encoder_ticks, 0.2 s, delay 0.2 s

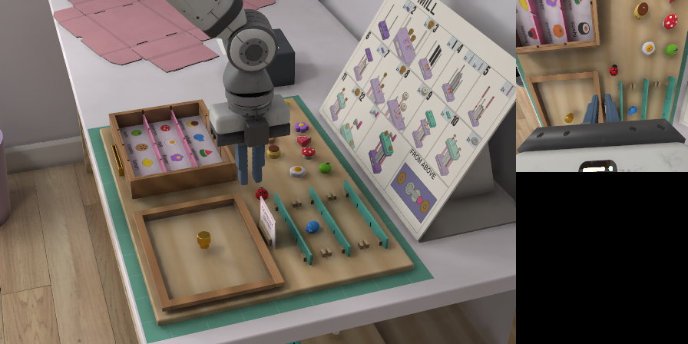R joints 8 37 100 1 43 -97, 603 -78 87, -1 1 -100, 100 -3 -1, 11. Torso joints 488. Base. Camera 281 -1076 795, 26 79 -56, 95 -32 -1
2143,2467,3187,2057,2543,941,11,488,0,0,2048

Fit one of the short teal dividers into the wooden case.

2219,2541,3049,2047,2609,872,11,488,0,0,2048
